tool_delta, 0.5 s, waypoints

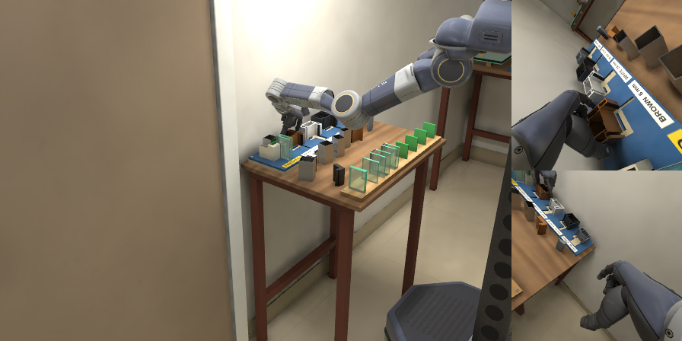R 631 703 2051, 0 100 -1, -90 0 43, 54, tips 15 -1 124, 15 94 125, 6 43 74, -10 40 66, -21 39 60. L 94 822 1838, -19 97 14, -61 -1 -79, 55, tips 15 1 125, 15 -94 125, 6 -44 71, -10 -40 64, -21 -40 57. Base. Camera 880, -2 46 89, 100 3 0

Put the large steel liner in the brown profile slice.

R501500500t500499500i500500500m500500499r500500499l499500499 L520503450490495463482t500488500i500514500m500500502r500500502l500500502 B500500500
